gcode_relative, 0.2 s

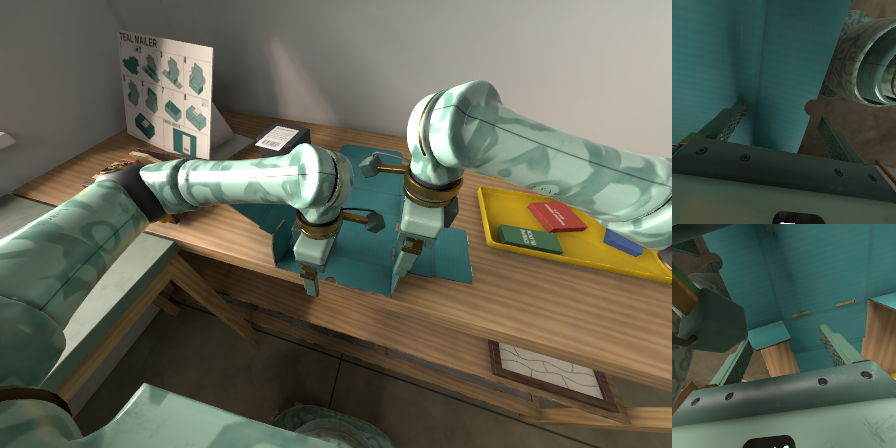R 448 -46 82, -2 1 -100, 100 -6 -3, 93. L 411 94 17, -3 0 -100, -100 6 3, 101. Base. Head 14 50. Camera 202 18 408, 62 15 -77, 24 -97 0

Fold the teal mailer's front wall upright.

T1 G91 G1 X22.3 Y-0.4 Z4.7 A0.0 B0.0 C0.0 S90.5
T2 G91 G1 X4.7 Y-0.1 Z-0.2 A0.2 B0.2 C0.2 S72.1
